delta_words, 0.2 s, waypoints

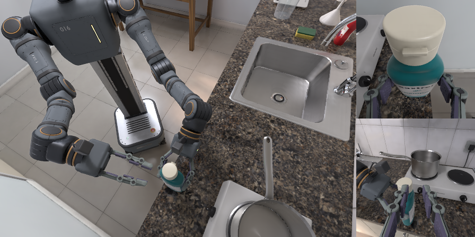R -116 430 93, 91 33 -24, -26 0 -97, 28. L -52 559 102, -37 57 -73, -89 0 45, 74. Camera 692, -5 86 50, 100 6 0

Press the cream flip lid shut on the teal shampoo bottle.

R left 47 up 8 tipaway 0 open 40 L right 28 up 11 away 46 ccw 12 close 18
